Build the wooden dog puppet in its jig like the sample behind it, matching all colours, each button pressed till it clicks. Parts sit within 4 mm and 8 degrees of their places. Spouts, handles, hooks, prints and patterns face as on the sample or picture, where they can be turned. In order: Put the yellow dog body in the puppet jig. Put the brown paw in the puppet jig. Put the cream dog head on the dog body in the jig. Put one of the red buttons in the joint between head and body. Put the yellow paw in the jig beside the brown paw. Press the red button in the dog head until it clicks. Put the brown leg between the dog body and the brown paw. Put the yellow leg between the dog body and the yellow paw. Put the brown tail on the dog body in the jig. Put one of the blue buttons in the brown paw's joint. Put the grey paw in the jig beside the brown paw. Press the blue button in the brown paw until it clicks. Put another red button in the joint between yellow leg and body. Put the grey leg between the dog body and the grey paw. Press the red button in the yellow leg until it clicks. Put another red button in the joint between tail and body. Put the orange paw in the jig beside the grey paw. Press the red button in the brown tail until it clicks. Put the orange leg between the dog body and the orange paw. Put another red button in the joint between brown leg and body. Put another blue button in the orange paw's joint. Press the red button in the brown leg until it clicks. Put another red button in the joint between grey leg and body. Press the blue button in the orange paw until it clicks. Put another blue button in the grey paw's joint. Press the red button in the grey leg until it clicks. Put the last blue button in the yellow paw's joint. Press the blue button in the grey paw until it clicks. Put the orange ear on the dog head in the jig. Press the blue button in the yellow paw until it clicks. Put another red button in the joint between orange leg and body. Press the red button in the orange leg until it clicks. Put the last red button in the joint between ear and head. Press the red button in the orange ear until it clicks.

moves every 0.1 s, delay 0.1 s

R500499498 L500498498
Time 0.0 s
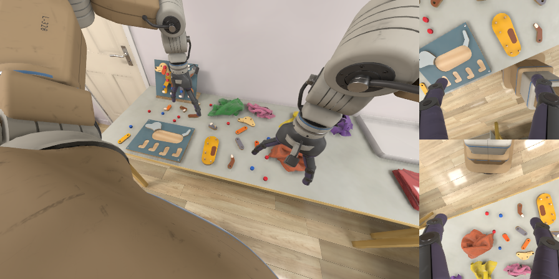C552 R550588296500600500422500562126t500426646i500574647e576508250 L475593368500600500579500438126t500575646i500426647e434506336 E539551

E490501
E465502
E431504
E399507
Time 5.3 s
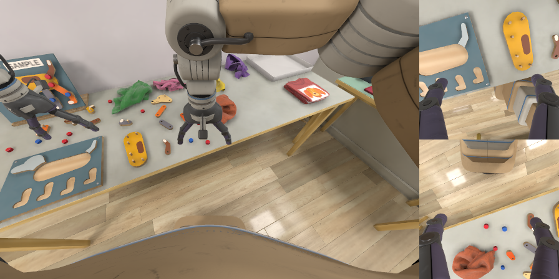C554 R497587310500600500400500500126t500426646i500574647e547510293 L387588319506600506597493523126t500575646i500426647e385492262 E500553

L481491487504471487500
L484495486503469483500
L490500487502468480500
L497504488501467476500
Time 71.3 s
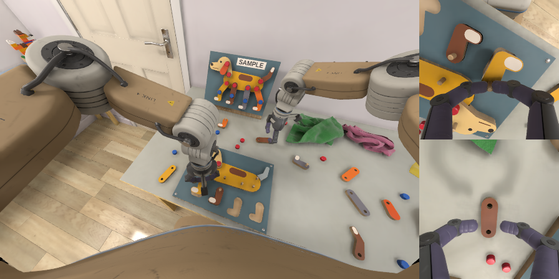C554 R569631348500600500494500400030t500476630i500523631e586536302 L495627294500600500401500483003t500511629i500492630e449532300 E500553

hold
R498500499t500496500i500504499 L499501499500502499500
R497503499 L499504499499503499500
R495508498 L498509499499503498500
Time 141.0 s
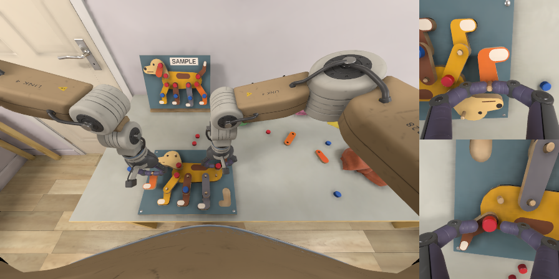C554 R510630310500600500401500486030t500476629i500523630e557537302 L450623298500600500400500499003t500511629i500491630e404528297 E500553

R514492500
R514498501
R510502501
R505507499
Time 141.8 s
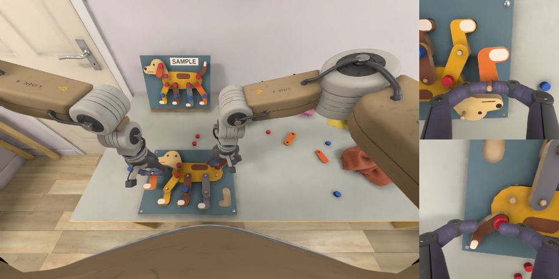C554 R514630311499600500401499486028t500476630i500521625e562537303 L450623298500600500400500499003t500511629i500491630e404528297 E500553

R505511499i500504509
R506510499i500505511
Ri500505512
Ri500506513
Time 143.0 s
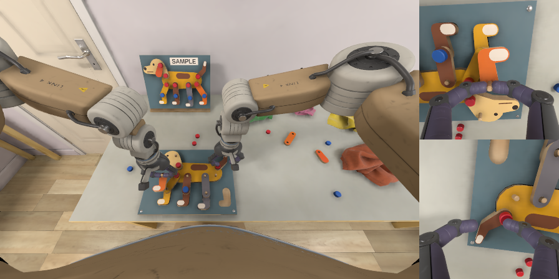C554 R516626311499600500401499486036t500476630i500529639e564534303 L462622295500600500400500499003t500511629i500491630e413528300 E500553

R522498512500508499500i500495493 L557500484
R535499521501513500500i500494492e527496501 L557500484e558497499
R545500528501517500500 L554502485e557492493
R549501530500518500500 L545502488e546496491
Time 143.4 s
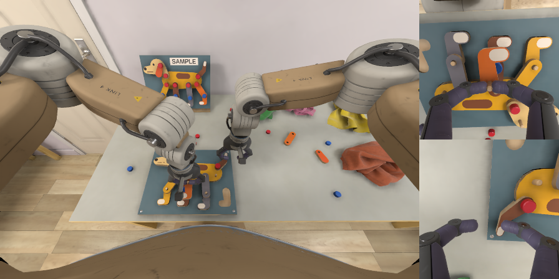C554 R527626318500600500400500500031t500476630i500524632e571533303 L485623289499600500400499499003t500511629i500491630e438529302 E500553

R551503531500519500500 L530501492
R552504533500520500500 L516500495500499499500
R550505532500520499500 L505500498
R549504531500519499500 L501499499500500499500
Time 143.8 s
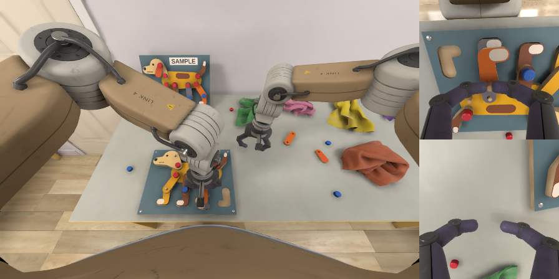C554 R547628331500600499404500528030t500476630i500523631e584534302 L496624286499600500400499498003t500511629i500491630e452528299 E500553

R551503532501519499500 L499499499
R551504531501519500500
R547504529501519500500
R540503525501516499500
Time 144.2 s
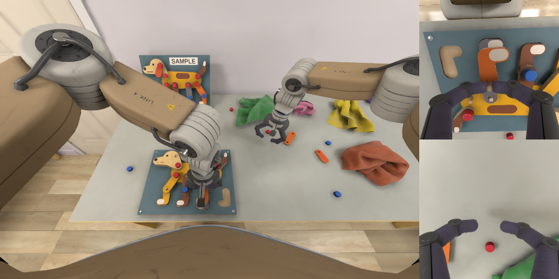C554 R568630345499600499415500553030t500476630i500523631e590537301 L497624286500600500400500499003t500511629i500491630e452528299 E500553

R526501517501511499500
R514500509501506499500
R505499503
hold
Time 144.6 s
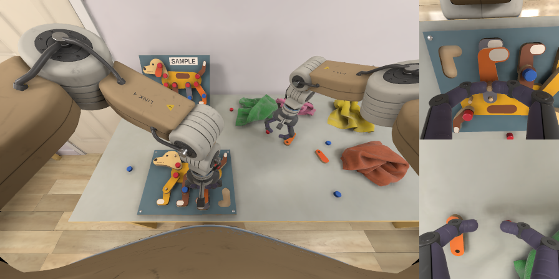C554 R578631351500600500423500564030t500476630i500523631e587540302 L496624286500600500400500499003t500511629i500491630e452528299 E500553

hold
hold
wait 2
R497498497 L498499499
R496498496 L497499499
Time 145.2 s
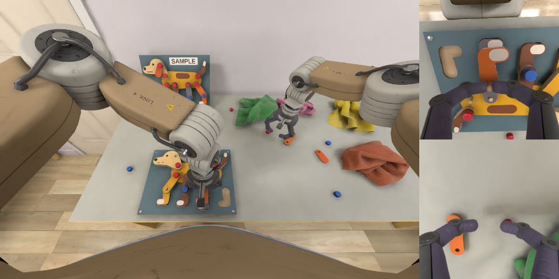C554 R578631352500600500423500564030t500476630i500523631e587540302 L496624286500600500400500499003t500511629i500491630e452528299 E500553

L497499499
hold
hold
hold
B500493500
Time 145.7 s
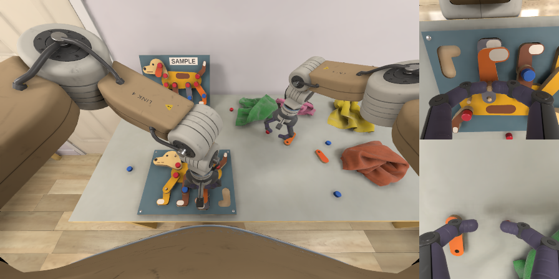C554 R578631351500600500423500564030t500476630i500523631e587540302 L496624286500600500400500499003t500511629i500491630e451528299 E500553

Lt500489494i500521484 B500478499
B499463499
B499456498
B499458498
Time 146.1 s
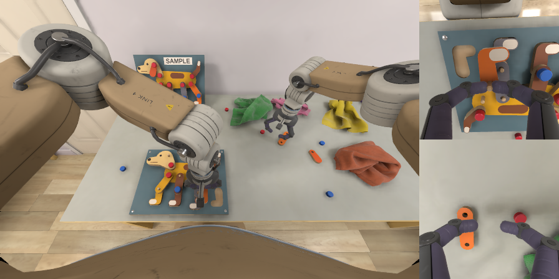C554 R578631351501600500423500564030t500476630i500523631e586540301 L497624286500600500400500499003t500511629i500491630e450528299 E500553

B499470498
hold
hold
hold
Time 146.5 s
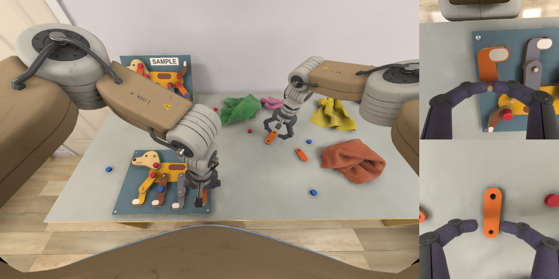C554 R576631351500600500423500564030t500476630i500523631e585540302 L494624286500600500400500499003t500511629i500491630e449528299 E500553

hold
hold
hold
hold
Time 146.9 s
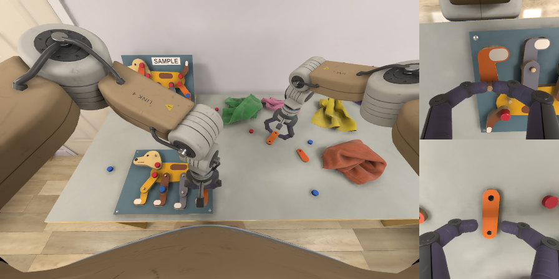C554 R578631351500600500423500564030t500476630i500523631e587540302 L496624286500600500400500499003t500511629i500491630e451528299 E500553

hold
R498499498t500496500i500504500 L499500499499501500500
R498502497 L499502500499502500500
R497508497 L499507500498503500500
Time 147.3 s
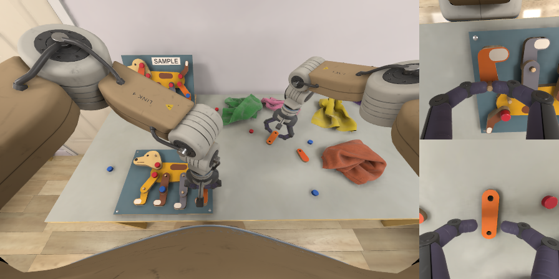C554 R578631351500600500423500564034t500474630i500525631e587540302 L496624286500600499400500500003t500511629i500491630e451528299 E500553

R496513497 L498512501498503500500
R497516497 L498515500499502500500
R499515498 L499514499
R500510498 L500509499500501500500
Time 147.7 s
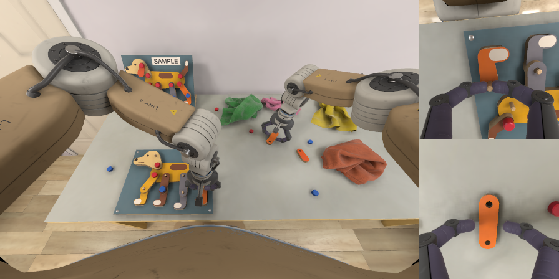C554 R577637351500600500423500564038t500472630i500527631e586544302 L496630287500600497400500503003t500511629i500491630e451532300 E500553

R499505498 L499505499
hold
hold
hold
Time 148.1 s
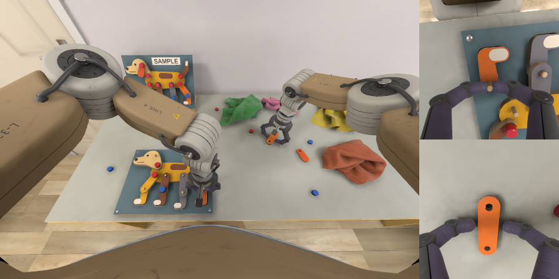C554 R577640351500600500423500564038t500472630i500527630e584546302 L496632287499600497400499504003t500511629i500491630e452534300 E500553

Rt500508500i500495500 L500499499
L500500499
Rt500506500 L500501499
Ri500495500 L500502499
Ri500495500 L499503499
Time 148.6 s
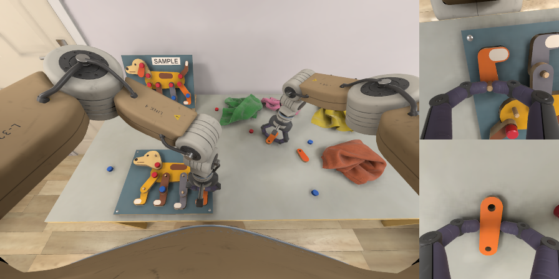C554 R577640351500600500423500564027t500479630i500523630e584546302 L496632287499600497400499504003t500511629i500491630e452535300 E500553

Rt500501498i500493497 L499503499
Rt500506496i500486493 L499502499
R500499497t500511493i500481489
hold
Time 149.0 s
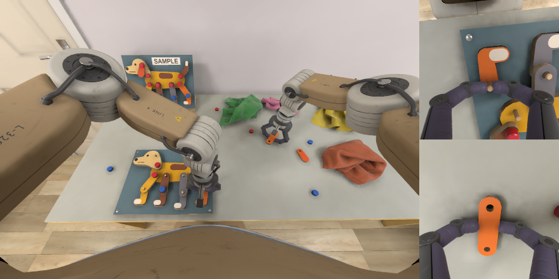C554 R577640351500600500423500564023t500479629i500519629e584546302 L496634287499600497400500504003t500511630i500491630e452536300 E500553

Rt500514494i500480490
hold
Rt500513494
Rt500512494i500480490
R500498498t500511494i500481490
Rt500510495i500483491
Ri500483492
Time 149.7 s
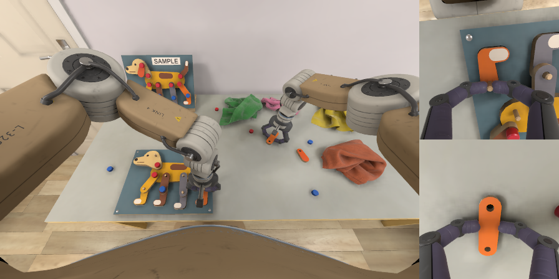C554 R577640351500600500423500564022t500480629i500519630e584546302 L496634287499600497400500504003t500511630i500491630e452536300 E500553

Rt500509495i500484492
hold
Rt500509496i500485493 Lt500491495i500516488
R499497497 Lt500497499i500506497
R499494497 Lt500501500i500499500
R498490497500499500500 Lt500503500i500497500
R494488494500496500500 Lt500505500i500495500
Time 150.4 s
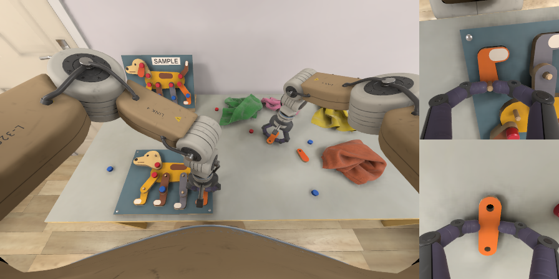C554 R577639351500600500423500564022t500480629i500519630e585546302 L496634287499600497400500504005t500512630i500490630e452536300 E500553

R483486485500490500500 L499498499t500514500i500486500
R471485476500483500500 L499496499t500511500
R459485467500476500500 L498491500
R452486462500471500500 L496486504t500501500i500497500
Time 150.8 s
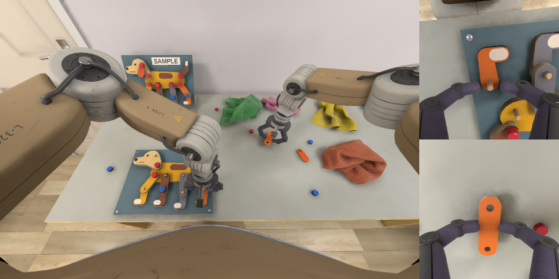C554 R569634345500600501413500549022t500480629i500519630e590541301 L496633287499600497400500504029t500524630i500478630e452536300 E500553

R447486459499469500500e490487503 L489480515501499500500t500499500
R445485458499468500500e482486504 L481479528
R445487458499467500500e476490505 L472485541501499500500i500500501
R446489459499468500500e470493505 L467494548
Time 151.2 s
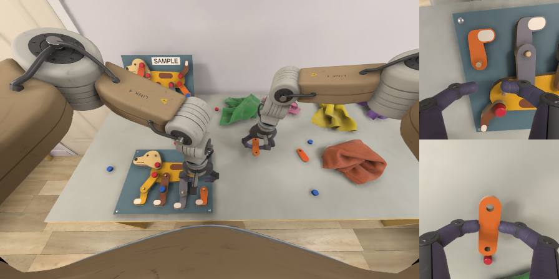C554 R547628328500600501400500507022t500480629i500519630e588535302 L491626295500600498400500503030t500524630i500477630e446530301 E500553

R447493459499468500500e465495506 L465498552501499500500
R446496458499468500500e459497505 L465499553
R446499458499468500500e454500502 L465500553502498500500
R447498459499468500500e451501498 L465501553
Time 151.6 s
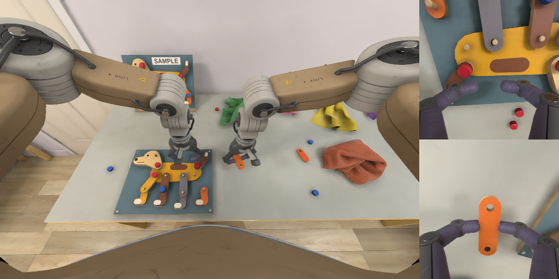C554 R526626312501600501407501462022t500480629i500519630e575532303 L477625317500600498400500502030t500524630i500477631e434528302 E500553

R451499462499470500500e453500496 L468507549
R458499467500475501500e460500494 L473512541501499500500
R472499477500483501500 L482512528
R485498487500491501500 L490508515502499500500
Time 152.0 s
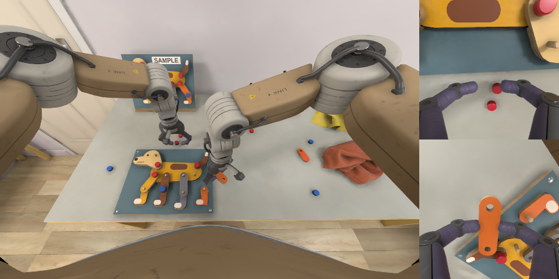C554 R507626297500600501429501429022t500480629i500519630e556532301 L464629336500600499400500499030t500524630i500477631e431530302 E500553

R495499495499496500500
L500500500
hold
hold
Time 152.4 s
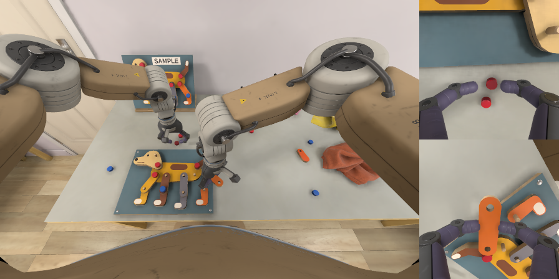C554 R505626296500600500433500425022t500480629i500519630e551532300 L463631339500600500400500499030t500524630i500477631e431532303 E500553

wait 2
R502499499 L501499498
R503500500 L502499498
hold
L502498498
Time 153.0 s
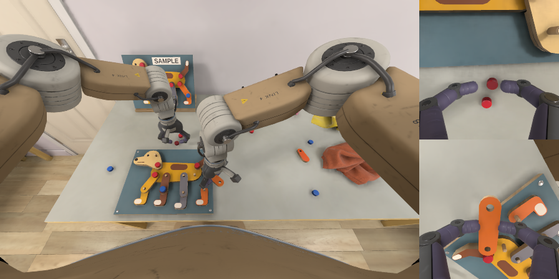C554 R505626296500600500433500425022t500480629i500519630e552532300 L463631339500600500400500499030t500524630i500477631e432533303 E500553

hold
hold
B500503496
B498514483
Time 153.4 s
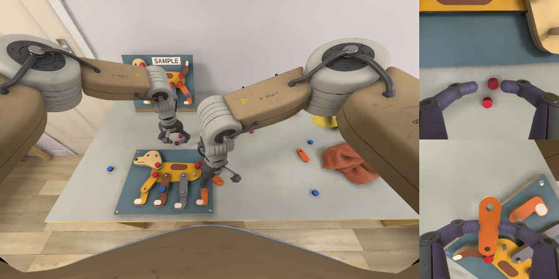C554 R505627296500600500433500426022t500480629i500519630e552532301 L463631339500600500400500499030t500524630i500477631e432532303 E500553

B497530465
B496545449
B495551442
B495551442
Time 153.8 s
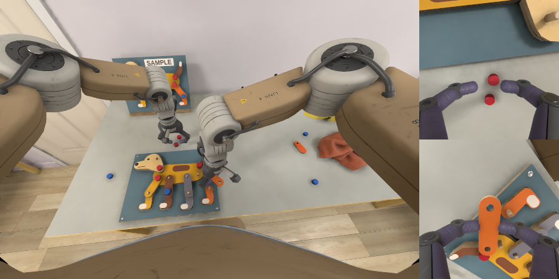C554 R505626296500600500433500426022t500480629i500519630e552532302 L463631339500600500400500499030t500524630i500477631e432532301 E500553

B496543450
B497530466
B498513485
hold
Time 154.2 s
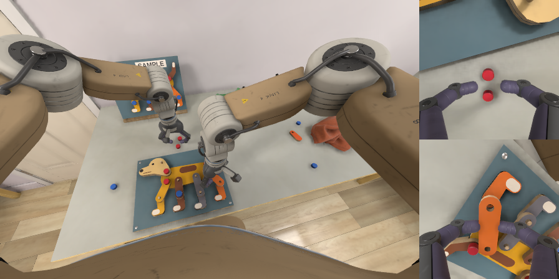C554 R506627296501600500433500426022t500480629i500519630e554532301 L464631339500600500400500499030t500524630i500477631e434533302 E500553

hold
hold
hold
R497500499 L498500498500502500500
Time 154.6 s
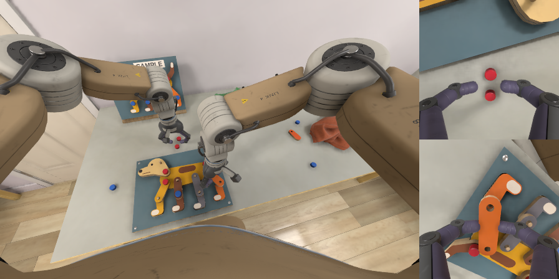C554 R505627296500600500433500426022t500480629i500519630e552532301 L463631338500600500400500499030t500524630i500477631e432532303 E500553

R497501500500499500500 L499502498500504500500
R498503499 L499508497500506500500
R500505499 L499513498500506500500
R501504499 L500516498e502520500
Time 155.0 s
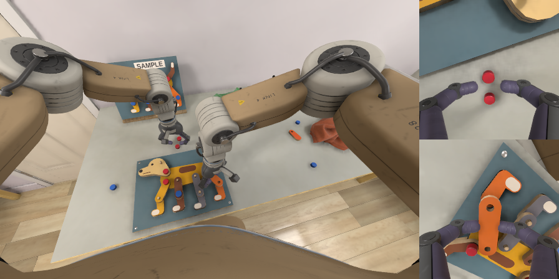C554 R504628296500600499434500425022t500480629i500519630e551533300 L463634338500600500400500505030t500524630i500477631e432533303 E500553

R501502499 L500516498e503519500
L500511498
L500505499
L501501499
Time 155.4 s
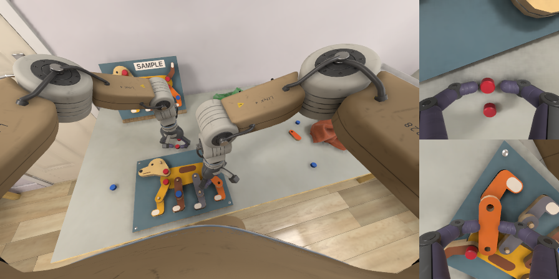C554 R504629296500600499434500425022t500480629i500519630e551534300 L463640338500600500400500507030t500524630i500477631e432539303 E500553

hold
hold
R501500500 Lt500489500i500511500
Lt500496498i500507497
R502501500 Lt500491496i500515493
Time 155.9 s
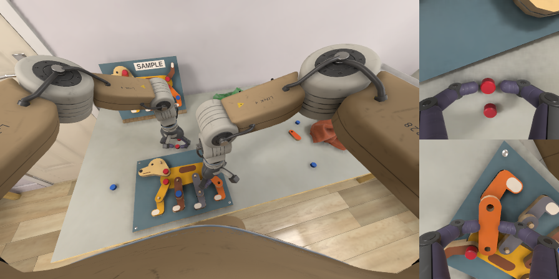C554 R504629296500600499434500425022t500480629i500519630e551534300 L463640338500600500400500507026t500522630i500479630e432540303 E500553

R501503499 Lt500489493i500519488
R501503499 Lt500489495i500516492
R500503498 Lt500488495i500517492
R501503499501500501500
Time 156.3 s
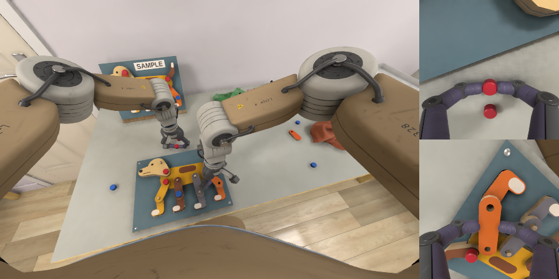C554 R505631296500600499434500425022t500480629i500519630e551535300 L463640338500600500400500507015t500516627i500485628e433540303 E500553

R501504499 Lt500488495i500519490
R501503499
R500503499
R500503499
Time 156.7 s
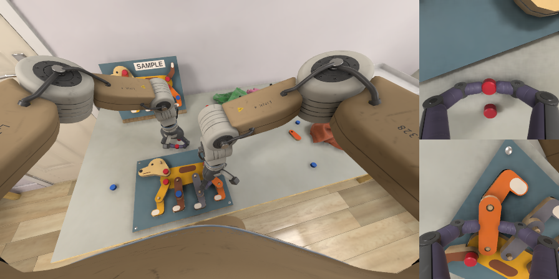C554 R505633296500600500434500425022t500480629i500519630e551537300 L463640338500600500400500507014t500515628i500485629e432540303 E500553

R501504499
hold
R501500499
hold
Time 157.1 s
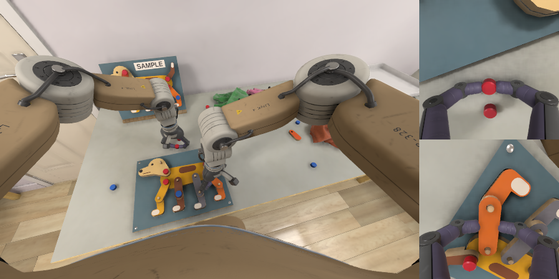C554 R505634296500600500434500425022t500480629i500519630e551538300 L463640338500600500400500507014t500515628i500485629e432540303 E500553

hold
Rt500504498i500492496 L500497498
Rt500500499i500499500 L500495498
Rt500498500i500502500 L500491499
Rt500496500i500504500 L501488499
L501486495500502500500
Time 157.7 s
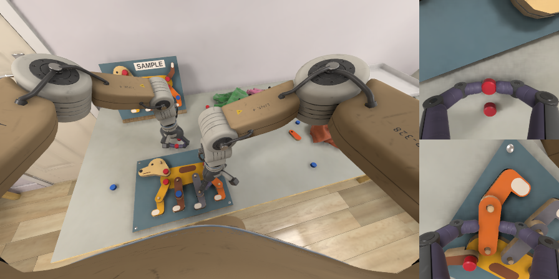C554 R505634296500600500434500425025t500479629i500520630e551538300 L463638338500600500400500507014t500515628i500484629e432539303 E500553

R500497499 L502485489500505500500
R501491499i500502500 L504485477500511500500
R503486499t500499501 L507486463500518500500
R513483501 L508485452500524500500
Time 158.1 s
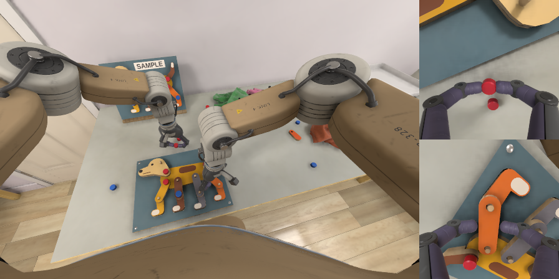C554 R505633296500600500434500425031t500475629i500523630e551537300 L464633334500600500401500515014t500515628i500484629e429534302 E500553

R525483503500499500500 L510485448500527501500
R542488506 L511487446499528501500e500484498
R554495509 L511489447499527501500e503486499
R562499510 L510492450499526500500e506490499
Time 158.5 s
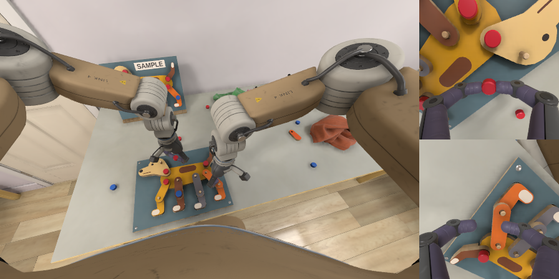C554 R514627298499600500435500424033t500475630i500524630e562532303 L468628314500600501413500549014t500515628i500484629e425527302 E500553

R562499509500499499500 L508495457499523500500
R564499509 L505498469499516500500
R563498510e558494487 L503498482499508500500
R562499510e556495482 L501499492499503500500
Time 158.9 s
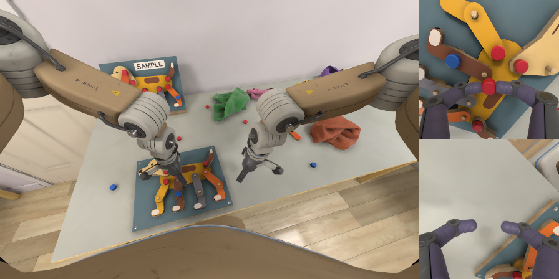C554 R539627303500600501435500424033t500475630i500524630e585531302 L470626297500600501432500574014t500515628i500484629e427524301 E500553

R561499510500499500500e551495478
R562499510
R562497510500499499500
R561499509
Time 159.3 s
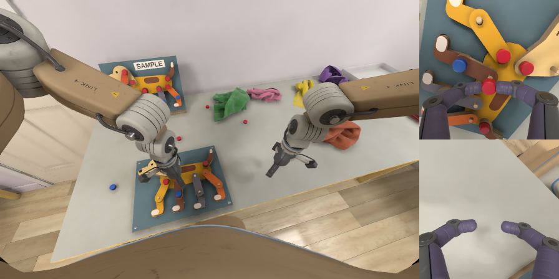C554 R565627307499600500436500423033t500475630i500524630e609528293 L471626295500600500434500576014t500515628i500484629e428524301 E500553

R562498510
R562499510500499499500
R560500510e526508474
R556504509e520509479
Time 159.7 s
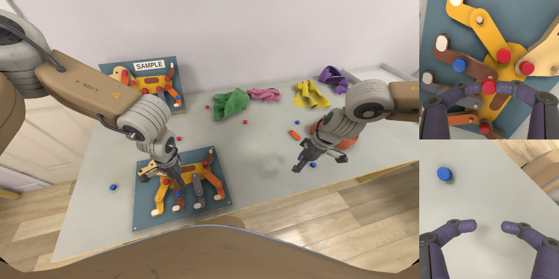C554 R590627312499600500437499423033t500475630i500524630e624529280 L471626295500600500434500575014t500515628i500484629e427524302 E500553

R547508507 Li500520488
R532508505
R517506502
R506502500i500500501
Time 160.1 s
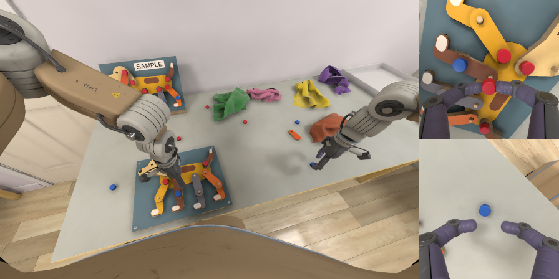C554 R610630315500600499437499422033t500475630i500524630e630532274 L470626295500600500434500575014t500515628i500485629e427524302 E500553

L499499499
hold
hold
hold
hold
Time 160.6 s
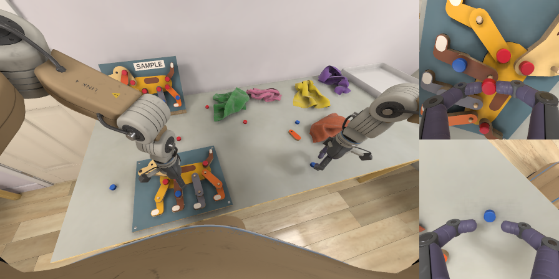C554 R612631316500600500437500422033t500475630i500524631e630533273 L470626295500600500434500575014t500515628i500485629e427524302 E500553

R497498499 L498500499
hold
R497498499 L498499500
hold
hold
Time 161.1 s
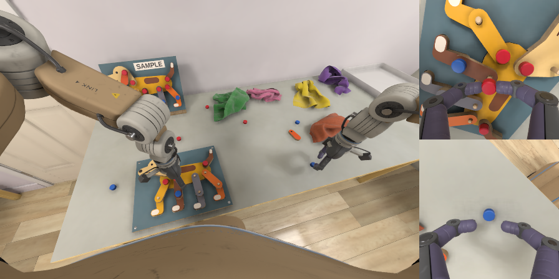C554 R612631316500600500437500422033t500475630i500524631e630533274 L470626295500600500434500575014t500515628i500485629e427524302 E500553

R500500499500501500500t500502500i500499500 L499500499
R500502499500502500500t500502499i500497498 L499502499
R500508499500503500500t500500499i500499500 L499505499
R500513499500504500500t500501500 L499508498
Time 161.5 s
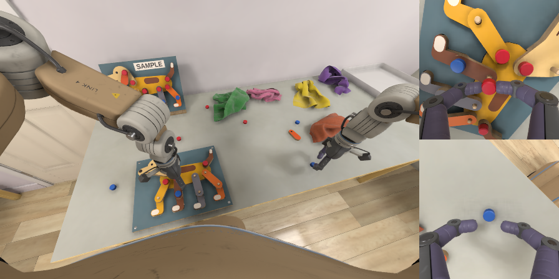C554 R612632316500600500436500423031t500476630i500523631e630533274 L470627295500600500434500575014t500515628i500485629e427525302 E500553

R499515499t500500501 L499507499
R499514498 L500503499
R499510499 L500500499
R500505499
